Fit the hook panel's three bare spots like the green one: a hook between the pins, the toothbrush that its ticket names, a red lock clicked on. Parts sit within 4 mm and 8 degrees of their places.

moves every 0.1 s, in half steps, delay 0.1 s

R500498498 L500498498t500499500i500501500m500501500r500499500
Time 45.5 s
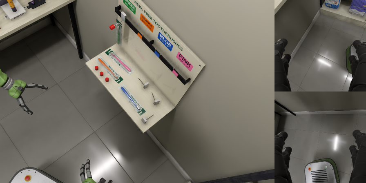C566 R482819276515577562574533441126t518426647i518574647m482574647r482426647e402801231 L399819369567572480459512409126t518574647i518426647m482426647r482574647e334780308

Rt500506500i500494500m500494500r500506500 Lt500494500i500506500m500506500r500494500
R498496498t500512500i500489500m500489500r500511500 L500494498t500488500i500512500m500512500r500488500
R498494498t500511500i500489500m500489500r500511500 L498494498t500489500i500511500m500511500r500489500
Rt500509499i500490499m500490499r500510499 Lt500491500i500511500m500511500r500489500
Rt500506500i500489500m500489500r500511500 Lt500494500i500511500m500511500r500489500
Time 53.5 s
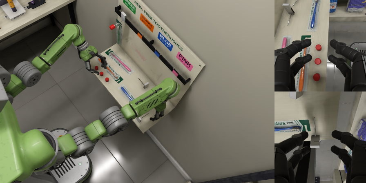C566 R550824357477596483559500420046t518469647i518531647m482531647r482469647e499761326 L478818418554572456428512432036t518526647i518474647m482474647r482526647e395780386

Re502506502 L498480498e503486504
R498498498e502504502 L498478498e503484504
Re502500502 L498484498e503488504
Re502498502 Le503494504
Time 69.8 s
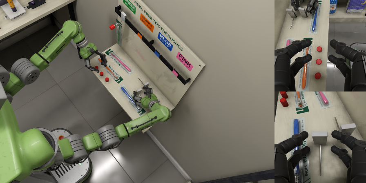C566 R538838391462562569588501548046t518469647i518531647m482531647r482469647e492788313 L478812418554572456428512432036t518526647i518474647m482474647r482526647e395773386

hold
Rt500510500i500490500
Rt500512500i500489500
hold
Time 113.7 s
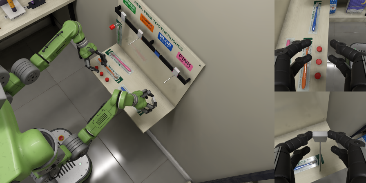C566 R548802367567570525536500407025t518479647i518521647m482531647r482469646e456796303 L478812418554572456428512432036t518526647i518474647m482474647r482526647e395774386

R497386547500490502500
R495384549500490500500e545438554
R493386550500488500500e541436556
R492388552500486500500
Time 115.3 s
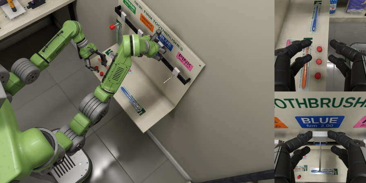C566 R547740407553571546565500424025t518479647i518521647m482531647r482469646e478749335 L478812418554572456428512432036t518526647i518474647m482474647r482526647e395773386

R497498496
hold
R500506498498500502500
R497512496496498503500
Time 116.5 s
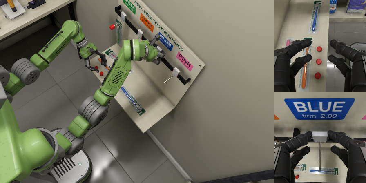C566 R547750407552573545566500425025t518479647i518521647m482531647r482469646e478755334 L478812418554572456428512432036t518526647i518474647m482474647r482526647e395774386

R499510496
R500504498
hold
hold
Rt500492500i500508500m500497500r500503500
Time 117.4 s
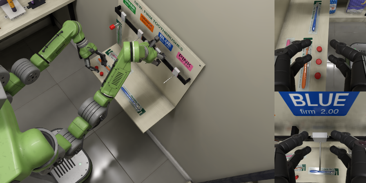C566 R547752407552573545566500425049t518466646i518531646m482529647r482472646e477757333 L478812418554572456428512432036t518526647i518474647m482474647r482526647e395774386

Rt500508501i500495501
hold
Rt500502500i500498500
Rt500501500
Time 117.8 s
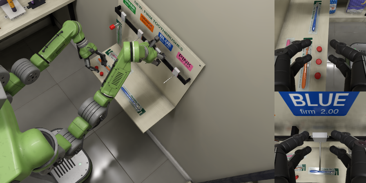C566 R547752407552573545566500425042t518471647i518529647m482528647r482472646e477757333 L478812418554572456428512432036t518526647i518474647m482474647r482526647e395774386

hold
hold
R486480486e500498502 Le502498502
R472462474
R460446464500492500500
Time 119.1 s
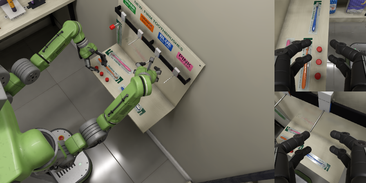C566 R539762387520571568596501471040t518472647i518528647m482528647r482472646e478768314 L478812418554572456428512432036t518526647i518474647m482474647r482526647e395774386

R507606454502456500500
R508606456502458502500
R508606456502460502500
R508606456502460500500
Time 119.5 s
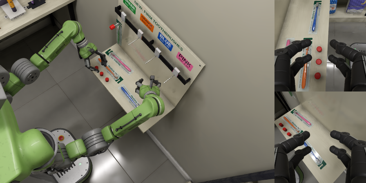C566 R540784378498570572600501501040t518472647i518528647m482528647r482472646e480778306 L478812418554572456428512432036t518526647i518474647m482474647r482526647e395773386

R506606459502460500500
R504604461502460500500
R503602465502460500500
R501598469502462498500
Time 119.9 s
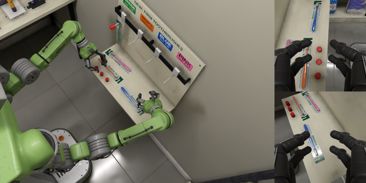C566 R541806370478568570596501529040t518472647i518528647m482528647r482472646e484783302 L478812418554572456428512432036t518526647i518474647m482474647r482526647e395773386

R498594474502462498500
R493582483500466498500
R491568491500470500500
R486552502500478500500
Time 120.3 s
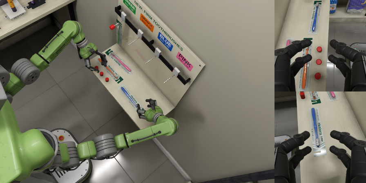C566 R541825365461568562585500553040t518472647i518528647m482528647r482472646e490785302 L478812418554572456428512432036t518526647i518474647m482474647r482526647e395773386

R485536508500484498500
R489518508500492498500
hold
R496498499
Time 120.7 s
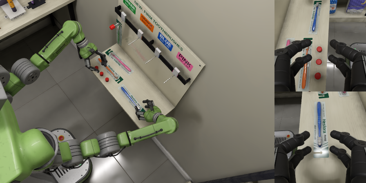C566 R538832367455567558579500561040t518472647i518528647m482528647r482472646e493785305 L478812418554572456428512432036t518526647i518474647m482474647r482526647e395773386

hold
R498498498
R496502501
R486516514500498500500
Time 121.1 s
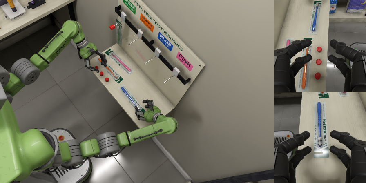C566 R538831366455568559579500561040t518472647i518528647m482528647r482472646e493785305 L478812418554572456428512432036t518526647i518474647m482474647r482526647e395773386

R474530526
R470534529
R475530524
R486516514500500498500
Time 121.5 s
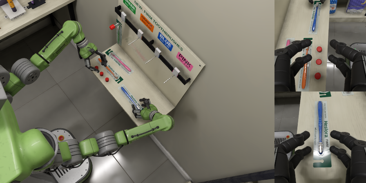C566 R534837371454568558579500562040t518472647i518528647m482528647r482472646e491788306 L478812418554572456428512432036t518526647i518474647m482474647r482526647e395773386

hold
hold
hold
Rm500489501r500511501
R498498500
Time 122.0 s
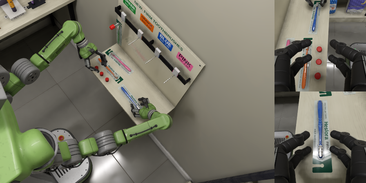C566 R533839373455568558578500562040t518472647i518528647m482528647r482472646e490789307 L478812418554572456428512432036t518526647i518474647m482474647r482526647e395773386

Rm500488500r500512500
Rm500489499r500511499
hold
hold
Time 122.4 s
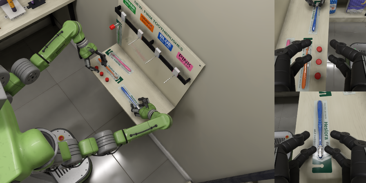C566 R533839373455568558578500562040t518472647i518528647m482515647r482485647e490789307 L478812418554572456428512432036t518526647i518474647m482474647r482526647e395773386

Rm500494499r500506499
Rm500491498r500509498
Rm500488497r500511497
Rm500486495r500513496
Rm500484493r500515494
Rm500483492r500516492
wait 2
R498476498501500496500e496502499
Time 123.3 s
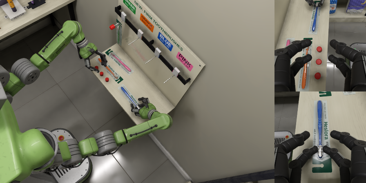C566 R533839373455568558578500562040t518472647i518528647m482511648r482488648e490789307 L478812418554572456428512432036t518526647i518474647m482474647r482526647e395773386

R496452501503498491500e490500498
R495430507508490474500e480502499
R494424515514484459500e474504500
R495420521515480451500e470506503
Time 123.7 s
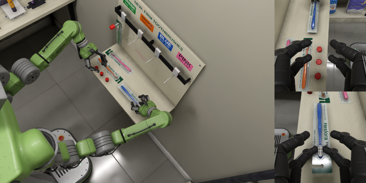C566 R533829374461571559575488565040t518472647i518528647m482511648r482488647e487789307 L478812418554572456428512432036t518526647i518474647m482474647r482526647e395773386

R493420523513478450500e473504506
R493420523512478448500e479504509
R491420524510476446500e479504509 Le502502502
R489422520507474442500
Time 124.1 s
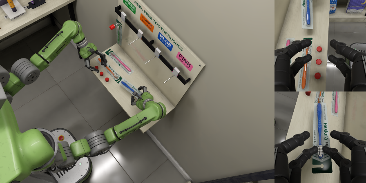C566 R533813379480576561554457572040t518472647i518528647m482511648r482488647e481791307 L478812418554572456428512432036t518526647i518474647m482474647r482526647e395773386

R487422518503474441500
R482426517501474441500
R480428515497472442500
R478432514493472440500
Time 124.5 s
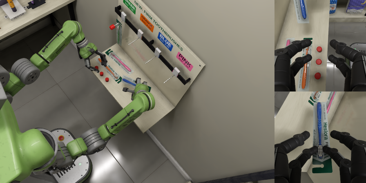C566 R531798382501579561518440578040t518472647i518528647m482511648r482488647e476791310 L478812418554572456428512432036t518526647i518474647m482474647r482526647e395773386

R477434512491472441500
R477440510487472441500
R477444506485472440500
R477450506481472440500
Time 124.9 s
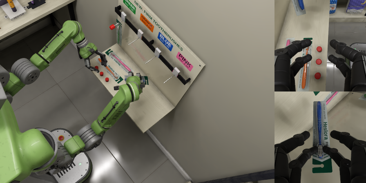C566 R527785385523579557477448582040t518472647i518528647m482511648r482488647e472791314 L478812418554572456428512432036t518526647i518474647m482474647r482526647e395773386

R479454505477474443500
R483460509476476447500
R491468509474478449500
R502478512477482457500
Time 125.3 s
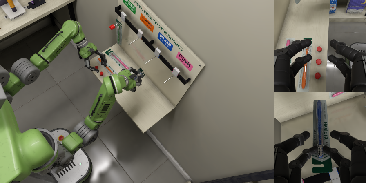C566 R524777386542575552449472581040t518472647i518528647m482511648r482488647e468792319 L478812418554572456428512432036t518526647i518474647m482474647r482526647e395773386

R512484514480486465500
R521490519486490478500
R523496519492496489500
R516498512
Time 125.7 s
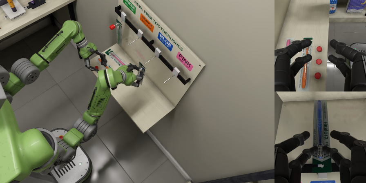C566 R528773390555569547436499577040t518472647i518528647m482511648r482488647e466793325 L478812418554572456428512432036t518526647i518474647m482474647r482526647e395773386

hold
hold
hold
hold
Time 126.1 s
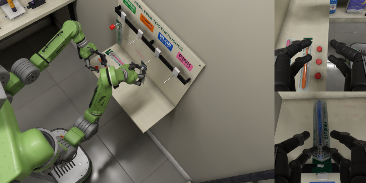C566 R529773391556569546436500577040t518472647i518528647m482511648r482488647e467792326 L478812418554572456428512432036t518526647i518474647m482474647r482526647e395773386

R500500500
R500502502
R505502505
R509500509
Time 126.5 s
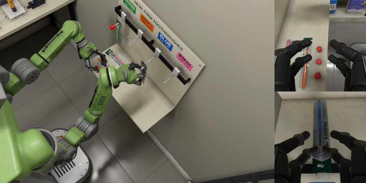C566 R529774392556569546436500577040t518472647i518528647m482511648r482488647e468793326 L478812418554572456428512432036t518526647i518474647m482474647r482526647e395773386

R518498511
R521498515
R523498517
R523498519
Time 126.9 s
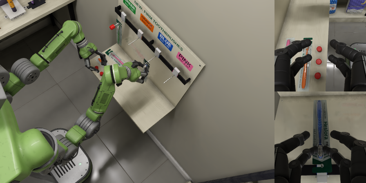C566 R532774394556569546436500577040t518472647i518528647m482511648r482488647e469791328 L478812418554572456428512432036t518526647i518474647m482474647r482526647e395773386

R522498515
R516498512502500500500
R507498505
R502498500
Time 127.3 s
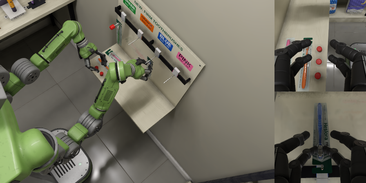C566 R537774398555569546436500577040t518472647i518528647m482511648r482488647e472789330 L478812418554572456428512432036t518526647i518474647m482474647r482526647e395773386

hold
hold
Rt500502500i500498500m500510500r500490500
Rm500511499r500489499
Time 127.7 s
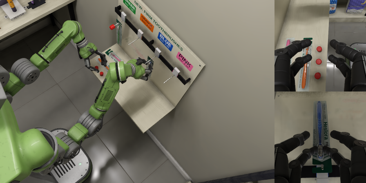C566 R537774398555569547436500577040t518472647i518528647m482511648r482488647e472789330 L478812418554572456428512432036t518526647i518474647m482474647r482526647e395773386

Rm500510498r500490498
Rm500513500r500488500
Rm500507500r500493500
Rr500497501
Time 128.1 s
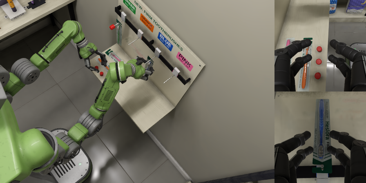C566 R537774398555569547436500577036t518474647i518526646m482525646r482475646e472789330 L478812418554572456428512432036t518526647i518474647m482474647r482526647e395773386

hold
Rm500499500
hold
hold
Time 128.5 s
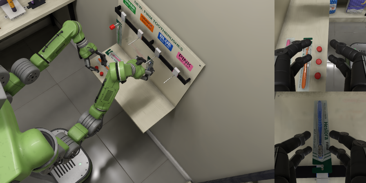C566 R537774398555569547436500577036t518474647i518526646m482526646r482473647e472789330 L478812418554572456428512432036t518526647i518474647m482474647r482526647e395773386

hold
hold
hold
hold
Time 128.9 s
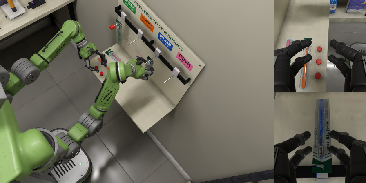C566 R537774398555569547436500577036t518474647i518526646m482526646r482473647e472789330 L478812418554572456428512432036t518526647i518474647m482474647r482526647e395773386

hold
hold
hold
hold
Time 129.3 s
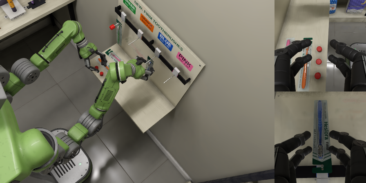C566 R537774398555569547436500577036t518474647i518526646m482526646r482473647e472789330 L478812418554572456428512432036t518526647i518474647m482474647r482526647e395773386

hold
hold
hold
hold
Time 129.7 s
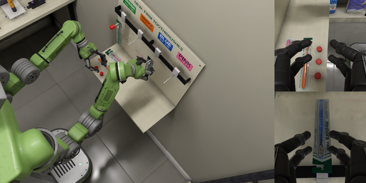C566 R537774398555569547436500577036t518474647i518526646m482526646r482473647e472789330 L478812418554572456428512432036t518526647i518474647m482474647r482526647e395773386

hold
hold
R479488481
R456478464e489508496 Le502498502
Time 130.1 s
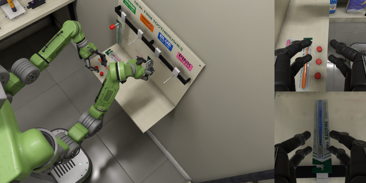C566 R537774398555569547436500577036t518474647i518526646m482526646r482473647e472789330 L478812418554572456428512432036t518526647i518474647m482474647r482526647e395773386

R432472452
R424478453501500504500
R444508480504506526500
R474538514510510549500
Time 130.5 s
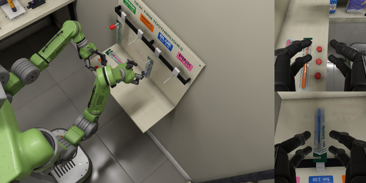C566 R524769390554569547436497577036t518474647i518526646m482526646r482473647e467791327 L478812418554571456428512432036t518526647i518474647m482474647r482526647e395773386

R495560533514516563500
R499568535512520565500
R497570531510524565500
R492568528508524566500
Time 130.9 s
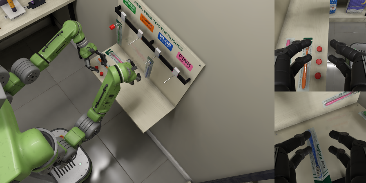C566 R522780396531582548450470582036t518474647i518526646m482526646r482473647e470787326 L478812418554572456428512432036t518526647i518474647m482474647r482526647e395773386

R488568526508526564500
R487568524505530562500
R486570524501532561500
R485570522499532561500
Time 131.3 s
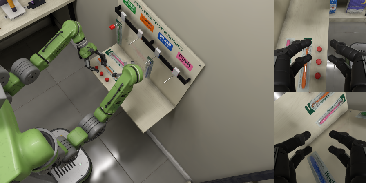C566 R519797402498587549491451587036t518474647i518526646m482526646r482473647e475784325 L478812418554572456428512432036t518526647i518474647m482474647r482526647e395773386

R483572521499532559500
R483570519497532557500e518512501 Le502498502
R479570519495534557500e512510500 Le503506504
R477568520493534558500e514508502
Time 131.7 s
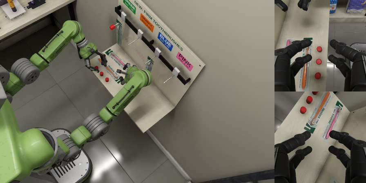C566 R515811407473582550530458585036t518474647i518526646m482526646r482473647e478785325 L478812418554572456428512432036t518526647i518474647m482474647r482526647e395773386

R473568520492534556500
R472564518490534552500
R474556518491530548500
R476546518492526540500
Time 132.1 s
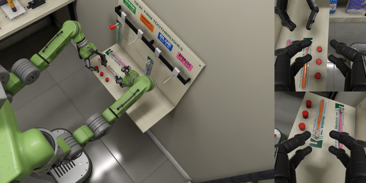C566 R509825412455572553563482576036t518474647i518526646m482526646r482473647e480786325 L478812418554572456428512432036t518526647i518474647m482474647r482526647e395774386

R478534517494520529500
R480524513495514521500
R489512508498506510500
hold
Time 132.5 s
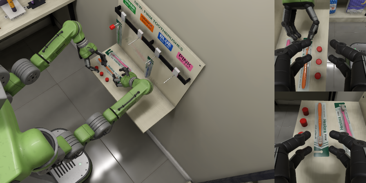C566 R505832415448564556573500568036t518474647i518526646m482526646r482473647e481787327 L478812418554572456428512432036t518526647i518474647m482474647r482526647e395774386

hold
R497498496
hold
R496500501
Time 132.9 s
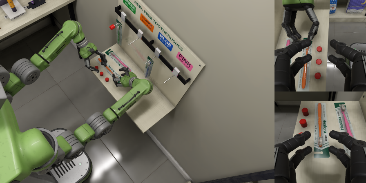C566 R505832416448564556574500568036t518474647i518526646m482526646r482473647e481787327 L478812418554572456428512432036t518526647i518474647m482474647r482526647e395774386

R486514512
R473528524
R468532529
R473526524
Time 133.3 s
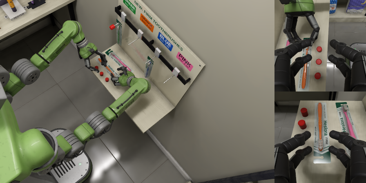C566 R502836419448564556573500568036t518474647i518526646m482526646r482473647e480788328 L478812418554572456428512432036t518526647i518474647m482474647r482526647e395774386

R484516513500500500500
hold
hold
hold
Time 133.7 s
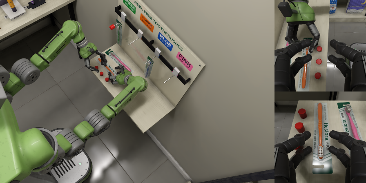C566 R499839422448564556573500568036t518474647i518526646m482526646r482473647e479788330 L478812418554571456428512432036t518526647i518474647m482474647r482526647e395774386

hold
R500498498m500490500r500509500
Rm500489501r500512501
Rm500488501r500512500
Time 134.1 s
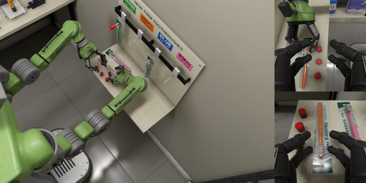C566 R499839422448564556573500568036t518474647i518526646m482521647r482478647e479788330 L478812418554572456428512432036t518526647i518474647m482474647r482526647e395774386

Rm500491500r500510499
Rr500507499
Rm500495499
Rm500493498r500507499
Rm500490497r500510498
Rm500488495r500513496
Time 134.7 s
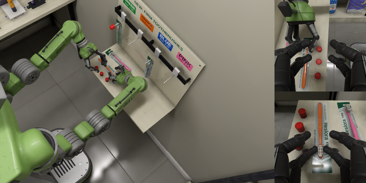C566 R499839422448564556573500568036t518474647i518526646m482512648r482488648e479788330 L478812418554572456428512432036t518526647i518474647m482474647r482526647e395774386

Rm500486494r500515494
Rm500484492r500516493
Rm500482491r500516492
R498494498
R498474498503498495500
R498450500506496489500
R500428502510492472500
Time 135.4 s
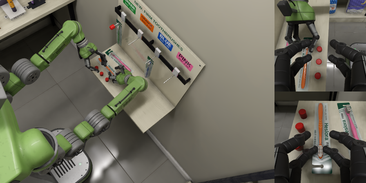C566 R499837422448564556573499568036t518474647i518526646m482511647r482488647e479788330 L478812418554572456428512432036t518526647i518474647m482474647r482526647e395774386

R501418504514486457500
R503410504516482445500
R505410503517478441500
R506412499513476439500
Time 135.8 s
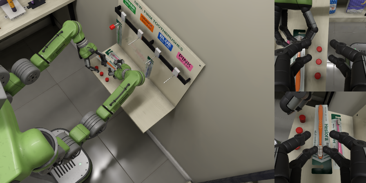C566 R500824423459570558566478572036t518474647i518526646m482511647r482488647e474788328 L478812418554571456428512432036t518526647i518474647m482474647r482526647e395774386

R503416495509476440500
R503418491507476438500
R500418488503474437500
R497420482498472434500
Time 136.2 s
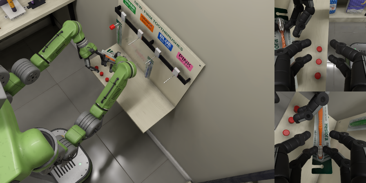C566 R502805423485579560532447578036t518474647i518526646m482511647r482488647e469787328 L478812418554571456428512432036t518526647i518474647m482474647r482526647e395774386

R495424479494472434500
R492432477490470435500
R492436475486470435500
R492442475482472436500
